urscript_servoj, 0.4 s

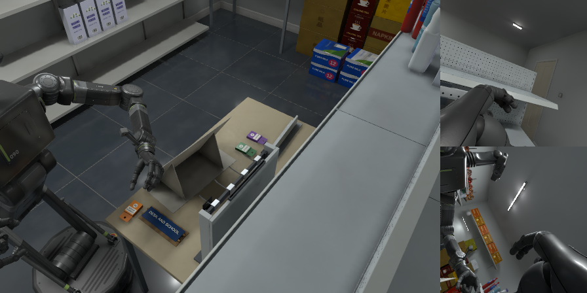R joints 44 70 -25 83 -8 83 76, 408 -314 494, 32 88 -35, -40 46 79, 63, tips 15 8 124, 24 86 125, 7 86 125, -10 40 66, -22 39 59. L joints 58 43 -65 100 117 -2 4, 539 18 376, 12 -95 -30, -86 5 -51, 64, tips 15 -7 124, 24 -86 126, 7 -86 126, -10 -41 66, -21 -39 60. Torso joints 375. Base. Camera 1049 -527 1279, -27 65 -71, 92 39 0
servoj([0.7715, 1.2147, -0.4410, 1.4551, -0.1401, 1.4558, 1.3343]) # right
rq_move(88) # right
set_thumb([0.015, 0.008, 0.124]) # right
set_index([0.024, 0.086, 0.125]) # right
set_middle([0.007, 0.086, 0.125]) # right
set_ring([-0.010, 0.040, 0.066]) # right
set_little([-0.022, 0.039, 0.059]) # right
servoj([1.0094, 0.7587, -1.1363, 1.7509, 2.0498, -0.0300, 0.0773]) # left
rq_move(86) # left
set_thumb([0.015, -0.007, 0.124]) # left
set_index([0.024, -0.086, 0.126]) # left
set_middle([0.007, -0.086, 0.126]) # left
set_ring([-0.010, -0.041, 0.066]) # left
set_little([-0.021, -0.039, 0.060]) # left
set_torso([0.375])
set_base([0.000, 0.000, 0.0000])

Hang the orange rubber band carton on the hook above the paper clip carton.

rq_move(87) # right
set_thumb([0.014, 0.008, 0.124]) # right
set_index([0.024, 0.085, 0.125]) # right
set_middle([0.007, 0.085, 0.125]) # right
set_little([-0.021, 0.040, 0.058]) # right
servoj([0.9579, 0.7760, -1.0381, 1.7171, 2.0240, -0.2012, -0.0054]) # left
set_base([0.000, 0.000, -0.0001])
